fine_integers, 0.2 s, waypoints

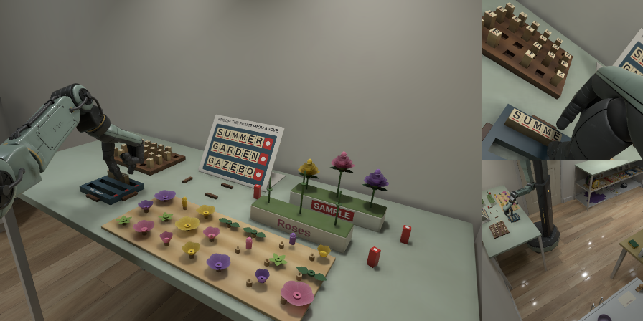R 224 364 53, 0 2 -100, 78 63 1, 9, tips 19 36 148, 21 76 150, 8 52 89, -13 48 79. Camera 351 -544 445, 22 90 -38, 97 -23 3
22448,36435,5317,-13509,-28248,-289,868,1930,3645,14820,2099,7631,15012,811,5215,8901,-1337,4847,7942

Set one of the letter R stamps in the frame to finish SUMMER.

22390,36979,6829,-13506,-28256,-265,908,1943,3636,14825,2097,7553,15007,788,5214,8941,-1337,4863,7976
